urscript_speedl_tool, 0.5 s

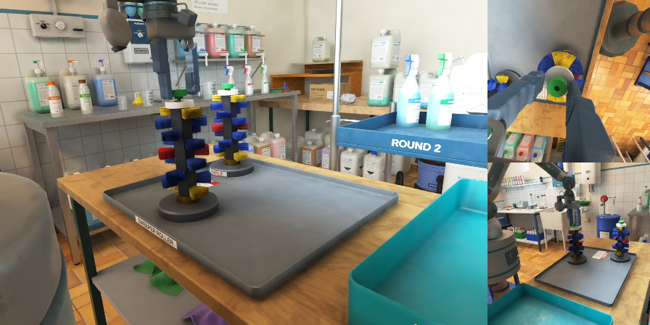R -150 40 664, 0 100 1, -81 1 -59, 42. Camera 303, -1 28 96, 100 4 0

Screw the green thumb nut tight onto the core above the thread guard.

speedl(in_tool([0.025, -0.015, 0.000, 0.00, 0.00, -1.67]), a=5)
rq_move(137)
